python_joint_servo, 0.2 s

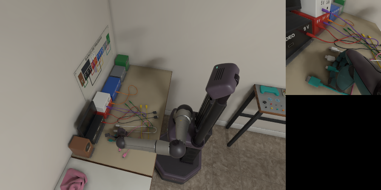R joints -83 71 -71 91 26 57 115, 525 207 -3, 37 -1 -93, 2 -100 2, 2, tips 17 33 107, 18 58 109, 7 43 74, -10 40 66, -21 39 60. Torso joints 587. Base. Camera 195 730 1220, 15 -61 -78, -97 -23 0
arm.servo_j([-1.456, 1.247, -1.240, 1.597, 0.448, 0.991, 2.004])
arm.gripper.move(0.002)
arm.move_thumb(0.017, 0.033, 0.107)
arm.move_index(0.018, 0.058, 0.109)
arm.move_middle(0.007, 0.043, 0.074)
arm.move_ring(-0.010, 0.040, 0.066)
arm.move_little(-0.021, 0.039, 0.060)
torso.move(0.587)
base.move(0.000, 0.000, 0.000)

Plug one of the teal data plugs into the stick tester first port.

arm.servo_j([-1.457, 1.249, -1.239, 1.596, 0.449, 0.991, 2.005])
arm.gripper.move(0.000)
arm.move_thumb(0.018, 0.036, 0.104)
arm.move_index(0.019, 0.054, 0.105)
arm.move_middle(0.007, 0.043, 0.071)
arm.move_ring(-0.010, 0.040, 0.063)
arm.move_little(-0.020, 0.040, 0.058)
